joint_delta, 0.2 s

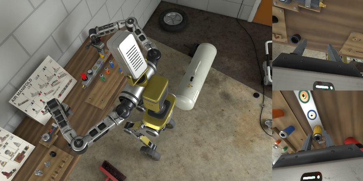R joints 106 37 -109 78 -75 84 136, 530 -223 901, 0 0 -100, 99 -15 0, 38. L joints 122 73 -110 104 101 -98 30, 399 375 958, 0 0 -100, 0 -100 0, 70. Torso joints 316. Base. Camera -395 591 2234, 32 -40 -86, -88 -46 -12

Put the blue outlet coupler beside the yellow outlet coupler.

R500500500500500500501500 B500500500
